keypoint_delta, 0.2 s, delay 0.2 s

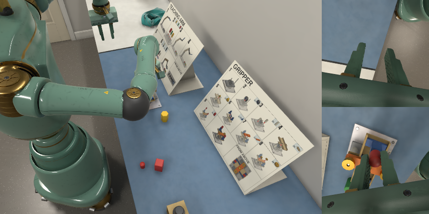R -53 707 694, -1 100 -1, -61 -1 -79, 18. L -238 587 900, 0 100 1, -95 0 -31, 33. Base. Camera 847, 0 77 64, 100 0 0

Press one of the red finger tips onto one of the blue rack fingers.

R501504500493500494503499507 L500500500 B500500500
